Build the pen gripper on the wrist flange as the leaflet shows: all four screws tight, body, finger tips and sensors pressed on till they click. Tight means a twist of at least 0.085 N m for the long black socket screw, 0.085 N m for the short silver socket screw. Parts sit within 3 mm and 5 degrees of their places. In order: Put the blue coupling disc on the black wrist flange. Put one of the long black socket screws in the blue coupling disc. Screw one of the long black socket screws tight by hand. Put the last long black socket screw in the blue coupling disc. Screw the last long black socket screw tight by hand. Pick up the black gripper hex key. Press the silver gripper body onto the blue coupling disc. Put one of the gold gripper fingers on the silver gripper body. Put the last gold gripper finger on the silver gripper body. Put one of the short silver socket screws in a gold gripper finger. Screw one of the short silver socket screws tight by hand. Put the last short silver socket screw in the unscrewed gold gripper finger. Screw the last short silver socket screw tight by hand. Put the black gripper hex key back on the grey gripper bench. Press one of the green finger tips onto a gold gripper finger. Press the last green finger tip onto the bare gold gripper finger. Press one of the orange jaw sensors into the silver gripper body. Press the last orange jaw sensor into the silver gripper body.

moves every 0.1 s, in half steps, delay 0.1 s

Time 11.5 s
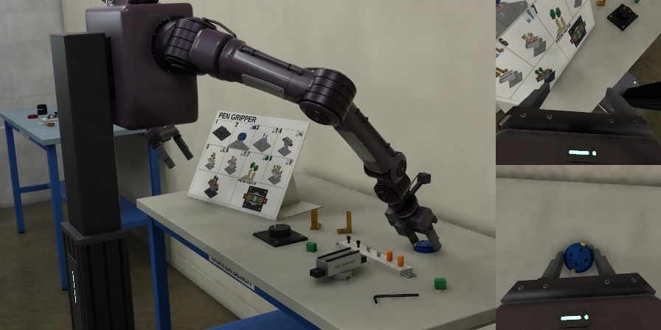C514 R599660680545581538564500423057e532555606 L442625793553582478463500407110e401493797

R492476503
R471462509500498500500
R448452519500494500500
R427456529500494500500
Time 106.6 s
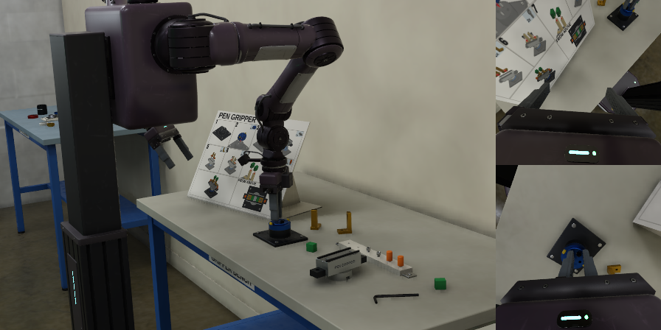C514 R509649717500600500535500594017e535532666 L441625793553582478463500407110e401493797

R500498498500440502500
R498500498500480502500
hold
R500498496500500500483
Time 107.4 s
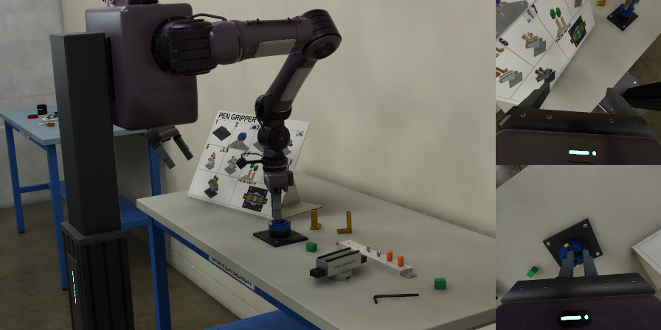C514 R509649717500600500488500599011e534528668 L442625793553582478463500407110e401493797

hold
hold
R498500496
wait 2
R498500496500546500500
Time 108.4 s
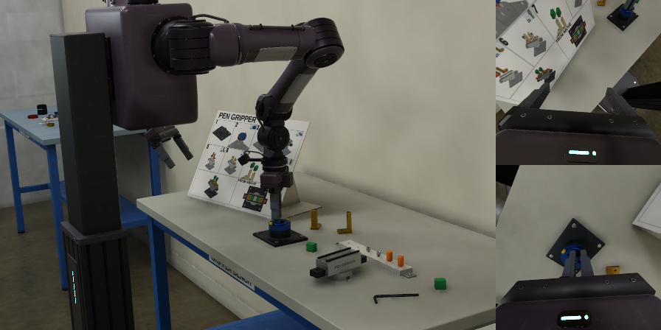C514 R509649717500600500542500591008e535534665 L442625793553582478463500407110e401493797

R498498496500608500500
R498498496500608500500
R498500496500608500500
R498500498500608500500
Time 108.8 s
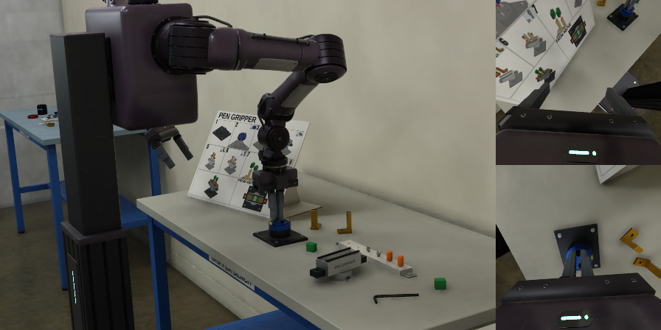C514 R509649717500600500595500530008e537542659 L442625793553582478463500407110e401493797

R500500498500608500500
R500500498500608500500
R500500498500608500500
R502500498500608500500
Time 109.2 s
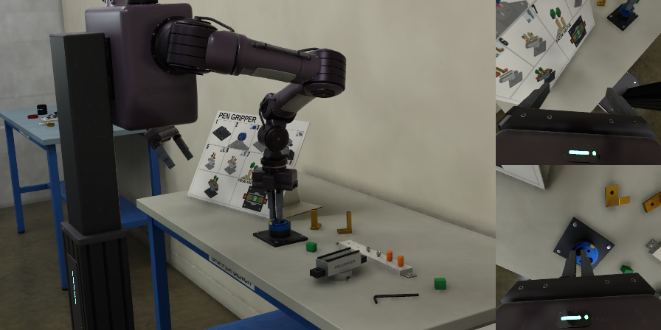C514 R509649717500600500587500450008e536550655 L441625793553582478463500407110e401493797

R502498498500608500500e493522493
R500498496500608500500e496504502
R500500496498602500500
R500500496498576500500e498508502
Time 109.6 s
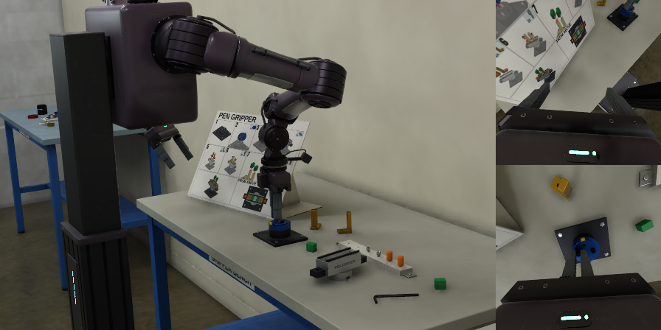C514 R509649717499600501522501402008e535554653 L441625793553582478463500407110e401493797

R498500496500546500500e501494506
R498498496500534500500e503486508
R498498496500532500500
R498498496500530500500
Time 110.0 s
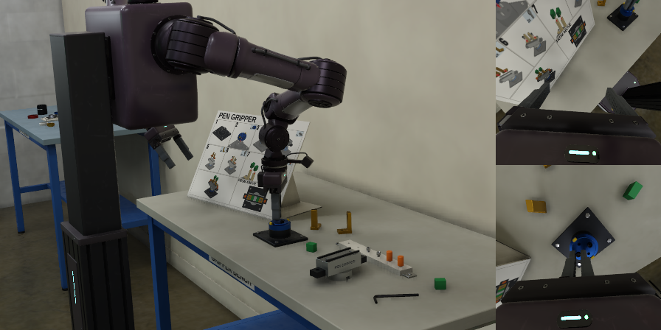C514 R509649717500600500478500403009e535554653 L442625793553582478463500407110e401493797

R498498496500530500500
R498500496500530500500
R498500496500532500500e499494508
R496500496498532500500e503484512
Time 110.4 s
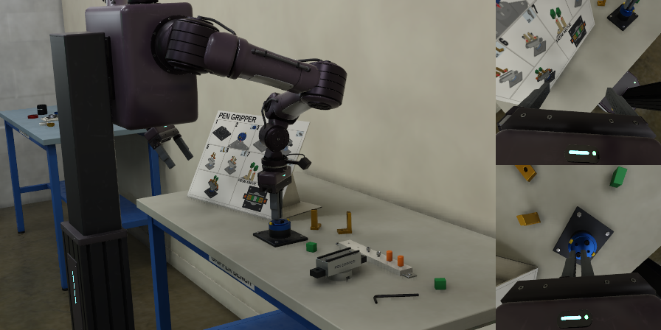C514 R509649717500600501455500411009e535555652 L442625793553582478463500407110e401493797

R496498496498530500500
R496498498500530500500
R496498498500530500500
R498498498500530500500
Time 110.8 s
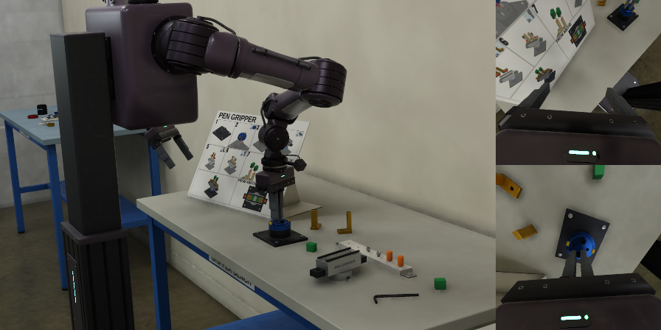C514 R509649717500600500434500424008e535554653 L442625793553582478463500407110e401493797

R498498498500532500500
R498500498500532500500e502494502
R498500498502532500500e503484506
R498498498500532500500
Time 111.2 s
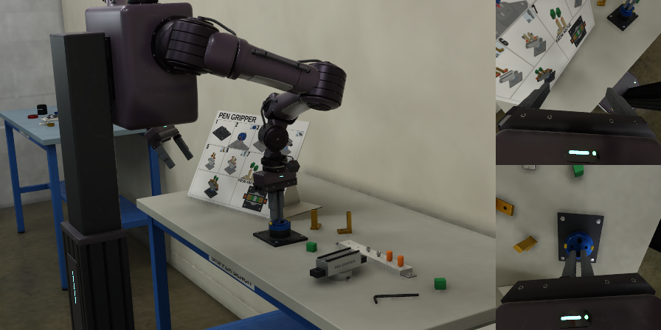C514 R509649717500600500420500440008e535555653 L442625793553582478463500407110e401493797

R498498498500532500500
R498498498500530500500
R498498496502528500500
R498498496500518500500
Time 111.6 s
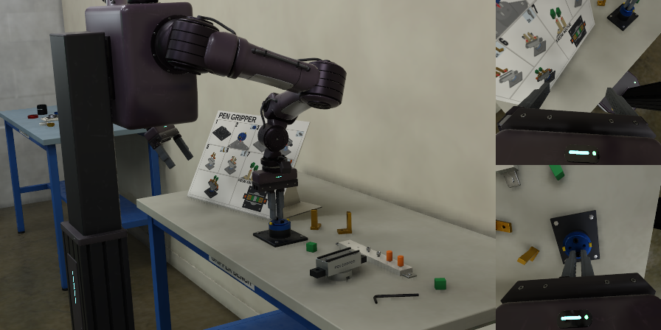C514 R509649717500600500407500463009e535555653 L442625793553582478463500407110e401493797

hold
R498500498
hold
R498500498502500500514
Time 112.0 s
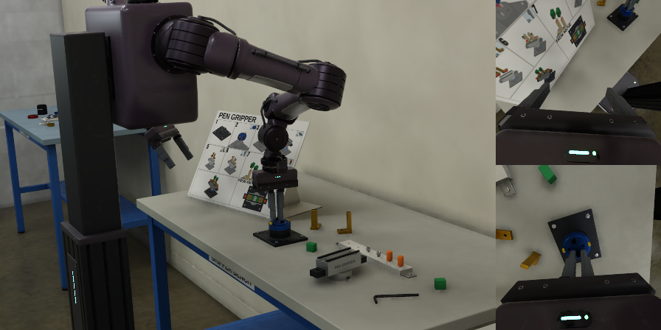C514 R509649717500600500404500471009e535556653 L442625793553582478463500407110e401493797

R498498498502500500508
hold
hold
hold
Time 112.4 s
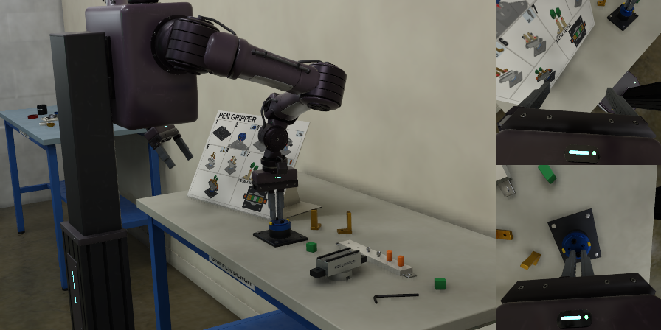C514 R509649717500600500404500471011e535556652 L442625793553582478463500407110e401493797

hold
hold
R500492498e503486506
R503482494500498500509e507474507
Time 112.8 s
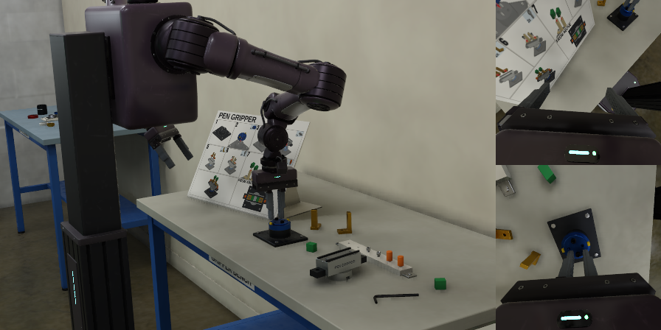C514 R509649717500600500404500471017e535556652 L441625793553582478463500407110e401493797

R512470477500492500500e517454492
R525462456500484500500e523446468
R535468437500476502500e522458444
R542480424500472502500e518470425
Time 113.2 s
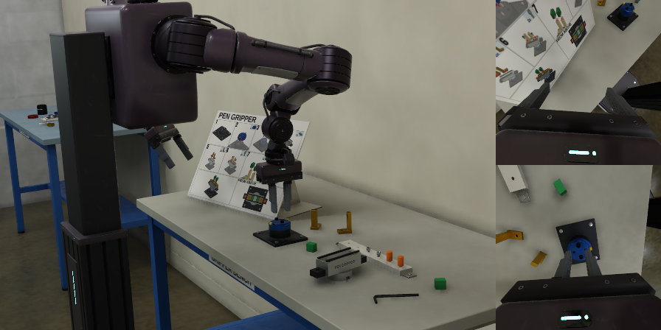C514 R513642711500600500407500462026e538547649 L441625793553582478463500407110e401493797

R545486418500472500500e512474419
R545490418500474500500e506474420
R545494418500474500500
R546494420500474500500
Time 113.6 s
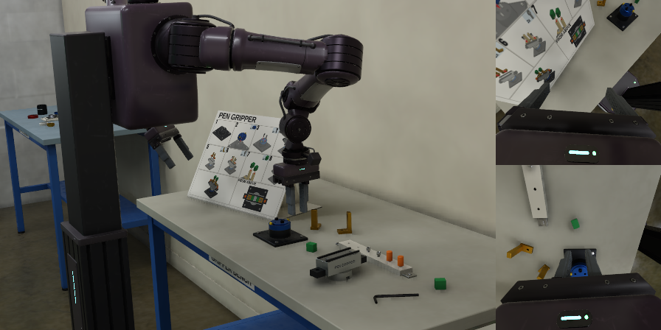C514 R522640695500600500416500446026e541540631 L442625793553582478463500407110e401493797

R547496418500474500500
R547498416500474500500
R547498416500474500500
R549500415500476500500
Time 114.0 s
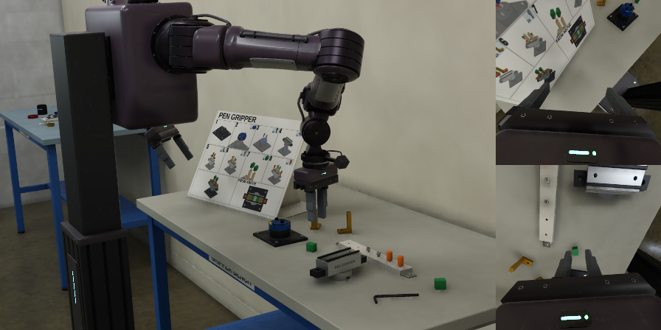C514 R534639676500600500430500428026e539536612 L442625793553582478463500407110e401493797

R549502415500476500500
R549500417500476500500
R547500416498474500500
R547502416500474500500
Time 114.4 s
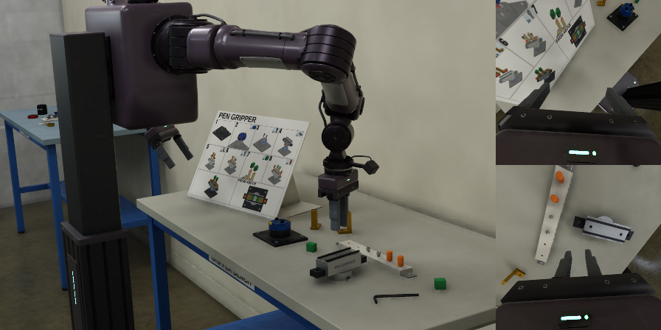C514 R545639657499600500445500417026e532534596 L442625793553582478463500407110e401493797

R547502418500476500500
R547504418500476498500
R547504418500474498500
R547506418500472500500
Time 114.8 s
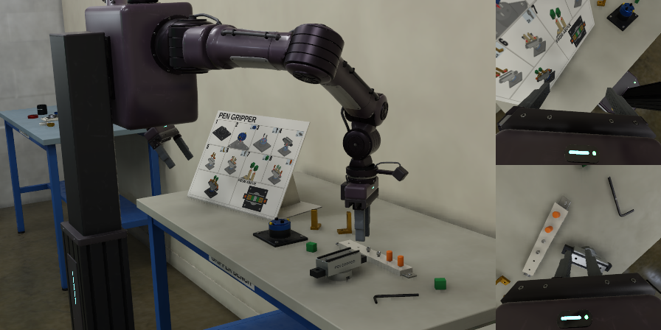C514 R556640639499600500462500408026e525532585 L442625793553582478463500407110e401493797

R547508418500472500500
R544510420500474500500
R542510424500474500500e498496496
R539514430498474500500
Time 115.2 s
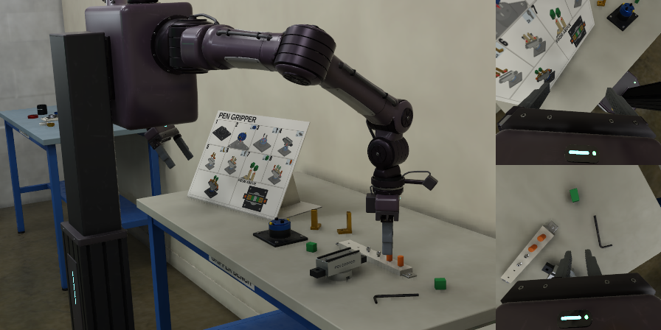C514 R565642624499600500479500402026e520532580 L442625793553582478463500407110e401493797

R534516443500478498500
R523522456500482498500
R513522473500488498500
R505518490500494500500
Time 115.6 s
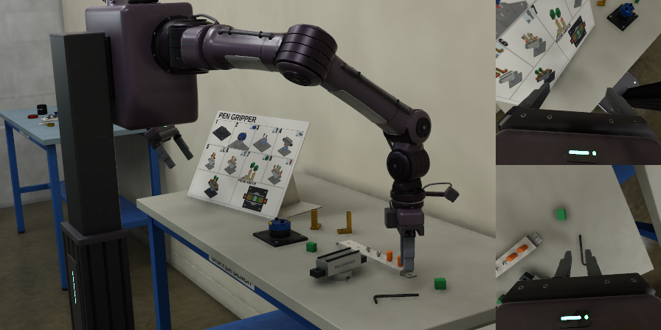C514 R573647610499600500497500400026e521533581 L442625793553582478463500407110e401493797

R500512498
hold
hold
hold
hold
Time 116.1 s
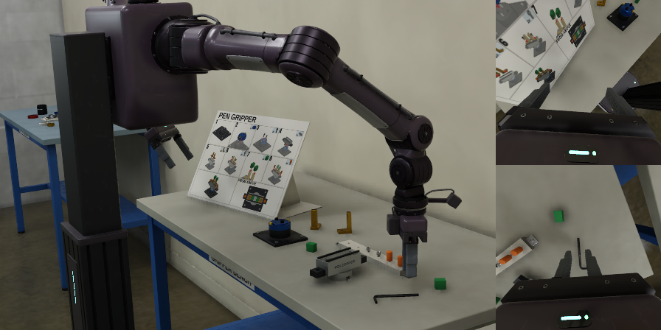C514 R573649609499600500499500400026e522533582 L442625793553582478463500407110e401493797

hold
R498500500
R498500502
hold
R498498502
hold
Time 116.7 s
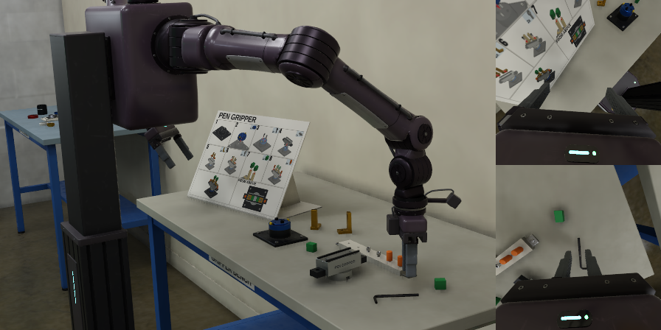C514 R573649610499600500499500400026e522533582 L442625793553582478463500407110e401493797

hold
hold
L498500500500498500500
L500500498498494500500
L502502496494490499500e484508500
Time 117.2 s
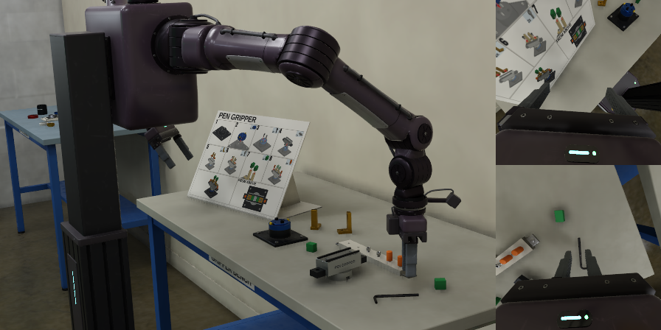C514 R573649610499600500499500400026e522533582 L442625793553582479463500407110e401493797

L504506496492486499500
L507508495490480499500e470516501
L513510491486476499500e462522502
L520512486482472498500e458528502
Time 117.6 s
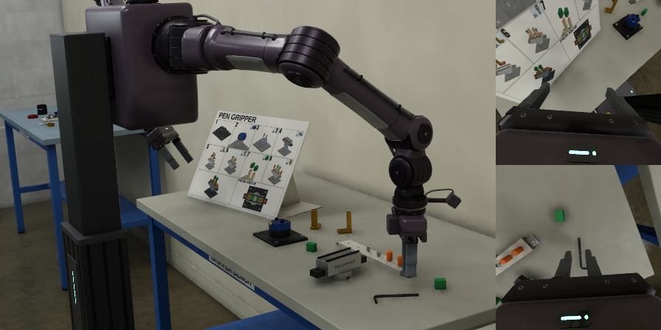C514 R573649610499600500499500400026e522534582 L444627792557580480476493403110e396495797

L522514482478470500500e456534501
L531514475474468499500e456542501
L540516468470466499500e458550502
L549516459468466499500e464560502
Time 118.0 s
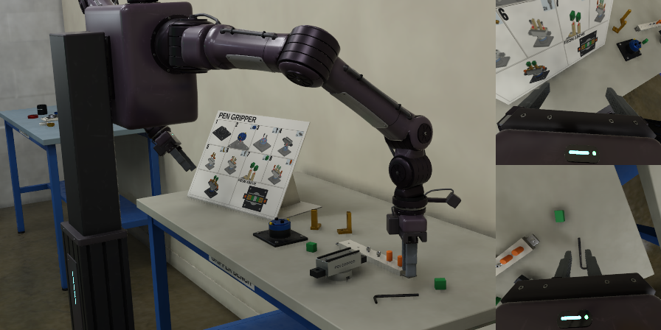C514 R573649610499600500499500400026e522533582 L450630787562576480499475403110e386503797

R498498500 L559512450464468498500e471564505
L568510443460470500500e475572505
L575506433460474500500e485578507
L582498424458478502500e497580508
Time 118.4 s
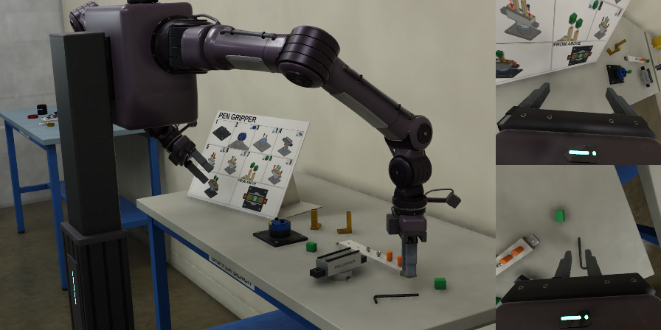C514 R573649610499600500499500400026e522533582 L464633776568569475521448417110e379517798

L587490415455484503500
L590480409457488504500
L588474405461492506500e537574512
L585466400463498508500e553566514
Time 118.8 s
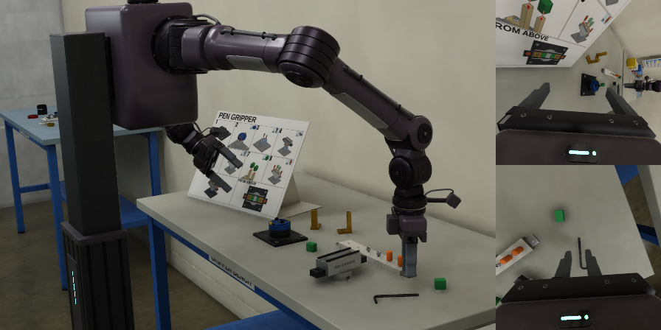C514 R573649610499600500499500400026e522533582 L484631757570560461532425442110e381535800

L579458398465502510500e565560513
L569456399471504511500e571550511
L556454401477508512500e577538510
L546452406482510514500e582526508
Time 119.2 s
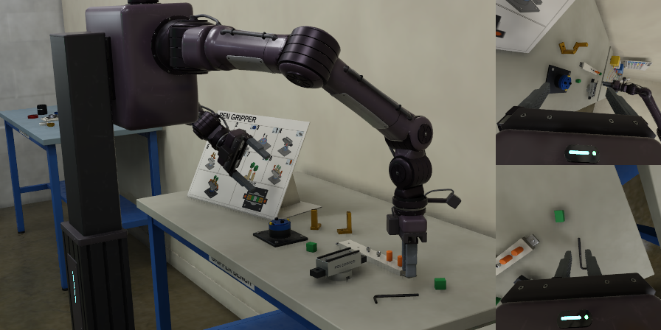C514 R573649610499600500499500400026e522534582 L502622734565554446537416461110e395548803

L535456415488510515500e582516506
L526460422493512513500e584506505
L517466429497512514500e582498502
L512470441501510512500e579490498
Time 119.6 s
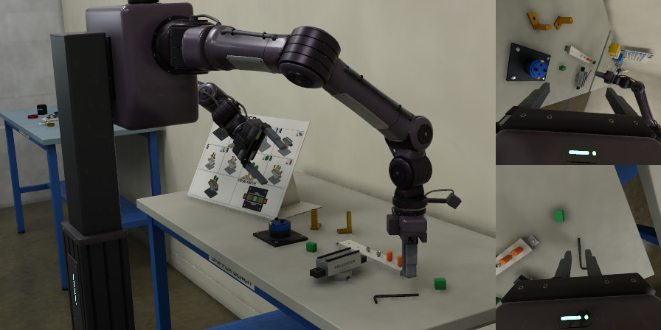C514 R573650610499600500499500400026e522533582 L509613716554556437543417464110e413552804

L505474450503508510500e569484497
L502480460505506511500e565480495
L499484468505506509500e555482494
L498488478507504507500e547480493
